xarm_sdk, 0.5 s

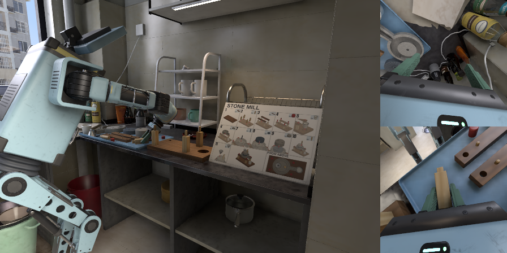R 458 -65 20, -66 26 -71, 36 93 0, 32. L 462 529 280, 39 14 -91, 57 74 36, 110. Base. Camera -278 -1169 363, 71 68 -19, 70 -72 1
right.set_servo_cartesian([457.9, -65.3, 19.5, -179.9, -44.9, 158.6])
right.set_gripper_position(248)
left.set_servo_cartesian([461.9, 529.4, 279.9, 158.4, 12.3, 137.9])
left.set_gripper_position(850)
base.move(0.0, 0.0, 0.0)

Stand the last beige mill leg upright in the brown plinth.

right.set_servo_cartesian([457.8, -65.2, 23.8, -179.7, -44.4, 158.4])
right.set_gripper_position(0)
left.set_servo_cartesian([461.9, 529.3, 279.9, 158.4, 12.3, 137.9])
